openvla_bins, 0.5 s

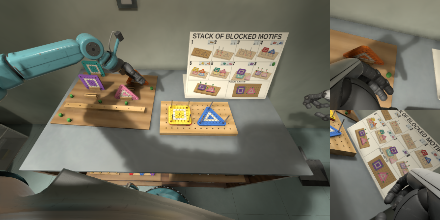R 552 6 484, -7 48 87, -50 -77 39, 9, tips 18 30 107, 18 64 107, 7 43 74. L -102 -130 565, 78 54 31, 24 21 -95, 22, tips 15 -28 124, 24 -65 125, 7 -65 125. Base. Head 14 55. Camera 522, 0 -57 -82

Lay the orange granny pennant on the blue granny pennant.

128 128 128 128 128 128 25 128 128 128 128 128 128 128 128 128 90 91 143 192 141 160 59 128 128 128 128 128 128 128 128 128 128 128 128 128 128
